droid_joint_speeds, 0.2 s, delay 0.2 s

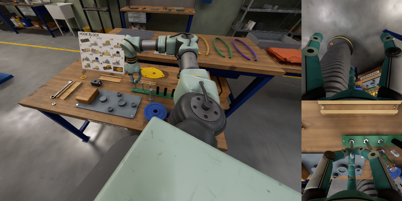R joints 98 72 -102 95 -120 103 1, 450 -476 909, 0 0 -100, -98 19 0, 5, tips 0 -10 146, 9 6 146, -9 5 145. L joints 121 70 -104 106 -121 127 2, 415 409 1054, 0 0 -100, 98 17 0, 142, tips 0 82 147, 71 -41 147, -71 -41 147. Torso joints 332. Base. Head -58 50. Camera 66 -66 1362, 34 -55 -77, -85 -53 0

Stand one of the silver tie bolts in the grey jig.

[0.15, 0.07, 0.13, 0.67, -0.07, 0.30, 0.64, 1.00, 0.000, 0.008, -0.006, -0.005, -0.001, -0.009, 0.010, -0.004, -0.005, 0.00, 0.00, 0.00, 0.00, 0.00, 0.00, 0.00, 0.00, 0.000, 0.000, 0.000, 0.000, 0.000, 0.000, 0.000, 0.000, 0.000, 0.000, 0.000, 0.000, 0.00, 0.00, 0.00]
